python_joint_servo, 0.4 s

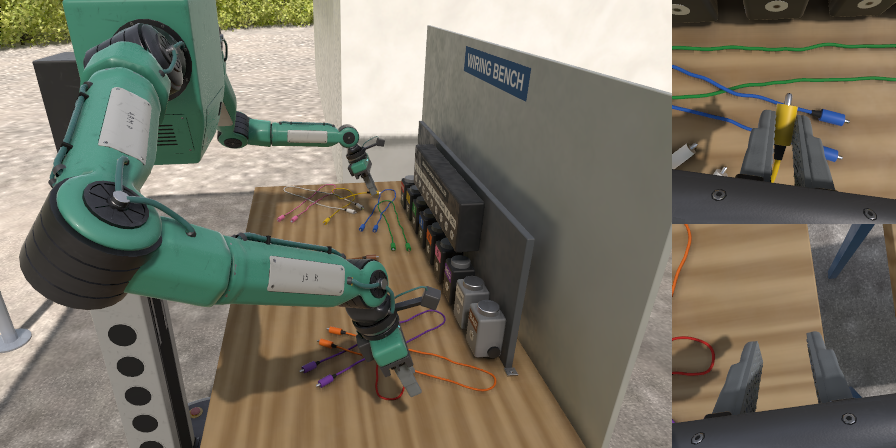R joints 24 76 -61 111 40 -44 50, 481 -451 177, 42 0 -91, 1 -100 1, 36. L joints 3 42 -4 86 49 -62 -15, 560 505 121, 41 -10 -91, -24 -97 1, 15. Torso joints 906. Base. Camera 325 -1051 755, 6 90 -44, 100 -8 -2
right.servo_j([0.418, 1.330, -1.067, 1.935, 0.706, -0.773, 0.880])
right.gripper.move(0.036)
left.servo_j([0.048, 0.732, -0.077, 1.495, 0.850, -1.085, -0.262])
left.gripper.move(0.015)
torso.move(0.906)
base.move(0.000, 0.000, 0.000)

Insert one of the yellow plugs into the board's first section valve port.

right.servo_j([0.417, 1.331, -1.067, 1.936, 0.705, -0.772, 0.881])
left.servo_j([0.205, 0.590, -0.132, 1.280, 0.643, -1.026, -0.072])
left.gripper.move(0.000)
